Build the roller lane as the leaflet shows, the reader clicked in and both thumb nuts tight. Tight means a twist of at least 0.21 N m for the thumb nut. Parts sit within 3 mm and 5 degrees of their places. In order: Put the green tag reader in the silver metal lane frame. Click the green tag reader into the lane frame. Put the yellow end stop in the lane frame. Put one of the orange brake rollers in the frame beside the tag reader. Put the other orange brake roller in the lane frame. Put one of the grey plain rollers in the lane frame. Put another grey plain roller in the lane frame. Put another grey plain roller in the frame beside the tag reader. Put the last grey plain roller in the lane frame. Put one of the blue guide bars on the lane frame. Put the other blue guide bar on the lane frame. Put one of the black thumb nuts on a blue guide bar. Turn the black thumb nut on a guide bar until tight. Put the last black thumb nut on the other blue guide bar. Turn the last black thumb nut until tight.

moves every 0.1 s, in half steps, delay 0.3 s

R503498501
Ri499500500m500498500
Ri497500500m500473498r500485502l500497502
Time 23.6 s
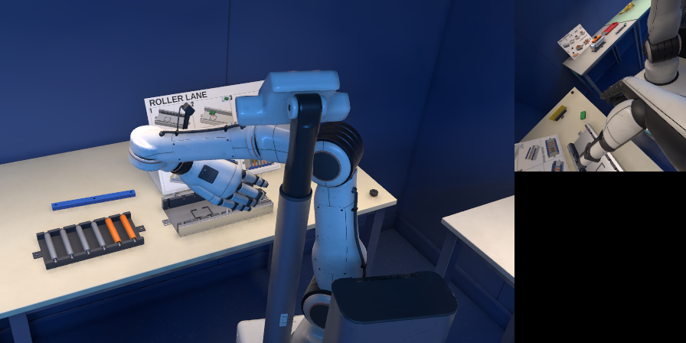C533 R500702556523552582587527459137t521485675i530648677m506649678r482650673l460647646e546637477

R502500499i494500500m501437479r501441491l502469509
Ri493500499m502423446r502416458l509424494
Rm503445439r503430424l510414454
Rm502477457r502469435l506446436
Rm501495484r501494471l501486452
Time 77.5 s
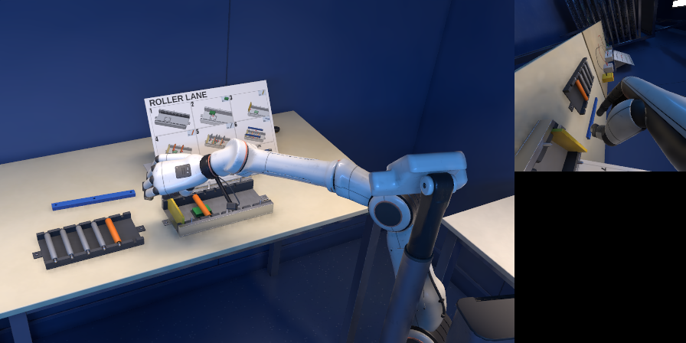C533 R446736570459574553412481458010t521544676i522589678m509562604r486556593l470556584e590681502

R420510455
R442526464502496504500
R469542481
R489548494
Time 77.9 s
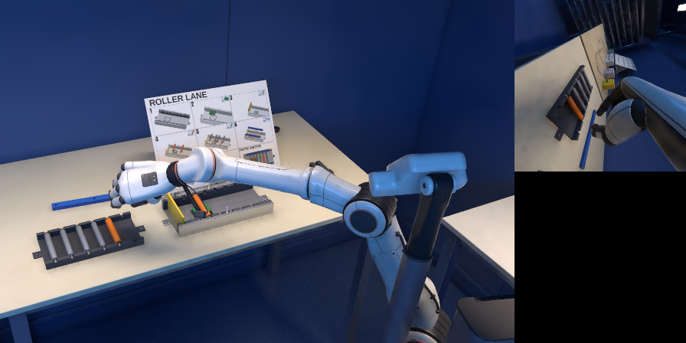C533 R426737560458574553413482455010t521544676i522589678m508562605r486557594l469555585e577687503

R498550496
R502528499
R502508499
hold
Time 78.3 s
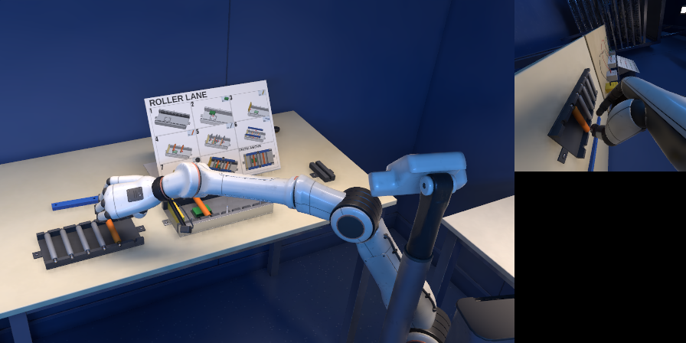C533 R419747556456573553413482454010t521544676i523589678m508562606r486557594l469555585e570691504

hold
R502512499m499500500
R502526499
R502532499
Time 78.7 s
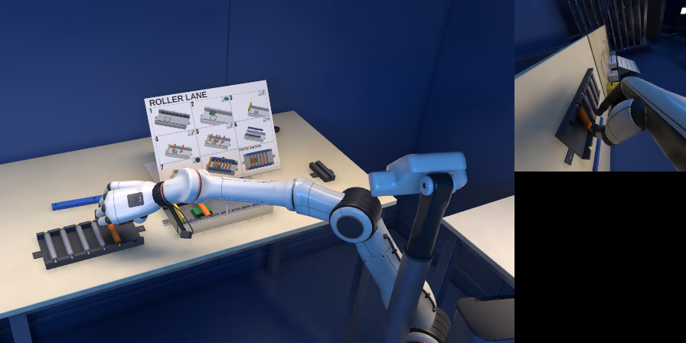C533 R419749556456573553414481453010t521544676i523589678m508562606r486557594l469555585e570692504

R502526499
R502514499m499500500
Ri501500500
Rm499500500
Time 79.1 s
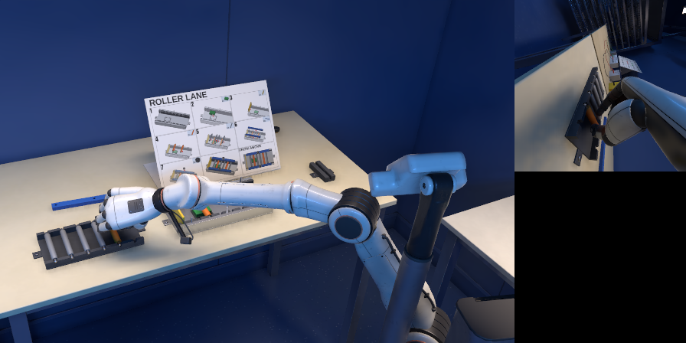C533 R419754556456573553414481453010t521544676i523589678m508562606r486557594l469555585e569692504

Rm499500500
Rt500501500i500499500
R504498498t500503500i500497500
Ri501497500
Rt500503500i501497500m499500500
Rt500503500i501497500
Ri500497500
